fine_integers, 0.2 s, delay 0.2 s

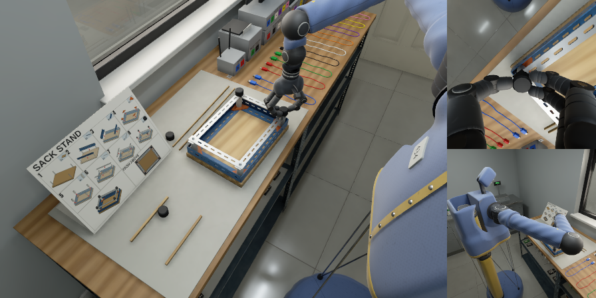R 480 -490 111, 0 0 -100, 84 54 0, 26, tips 0 -26 158, 15 23 160, -15 23 160. Base. Camera 369 443 987, 24 -59 -77, -94 -35 -2
48050,-48993,11149,15131,27505,-13,2595,0,-2565,15834,1517,2253,16011,-1517,2308,15999,0,0,0

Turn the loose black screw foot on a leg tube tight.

48121,-48987,11181,24181,19929,-67,1110,0,-2072,15635,1517,1838,15808,-1517,1899,15794,-3,-3,-3
